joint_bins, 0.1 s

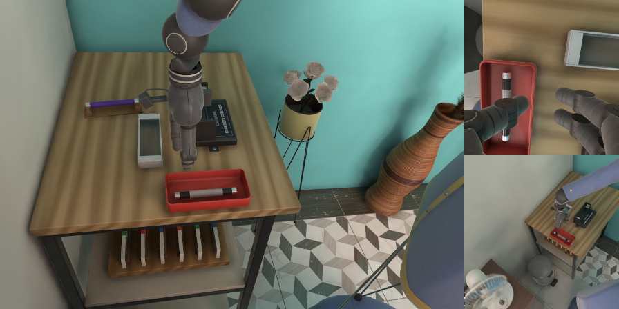R joints 126 -1 -122 104 -51 28 -120, 647 175 82, -1 0 -100, 71 -70 -1, 32, tips 0 -28 177, 15 27 178, -15 27 178. Torso joints 554. Base. Camera 297 619 616, 34 -64 -69, -83 -55 10

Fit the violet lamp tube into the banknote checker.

127 128 123 118 128 132 117 54 128 128 128 128 128 128 128 128 128 128 128 128 128
